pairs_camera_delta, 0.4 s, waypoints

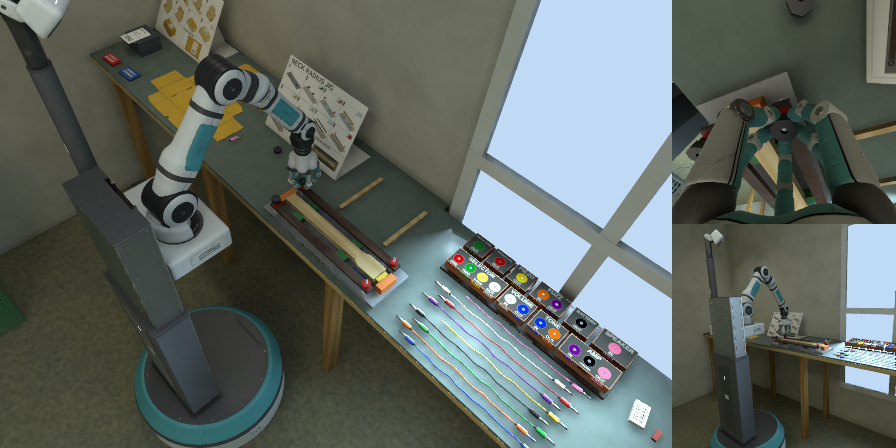R -115 -151 1853, -4 62 78, 85 42 -30, 26, tips 0 -21 145, 20 -7 146, 12 17 146, -10 17 145, -19 -6 146. Base. Camera 1446, 3 -62 -78

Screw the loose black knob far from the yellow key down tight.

position x=+0 y=-2 z=-1 rotation rx=-1.8 ry=+30.1 rz=+38.0 grip=-15 thumb thumb_x=+0 thumb_y=+24 thumb_z=-15 index index_x=-30 index_y=+13 index_z=-24 middle middle_x=-18 middle_y=-29 middle_z=-24 ring ring_x=+13 ring_y=-29 ring_z=-23 little little_x=+32 little_y=+9 little_z=-23 | base forward=+0 left=+0 turn_left=+0.0
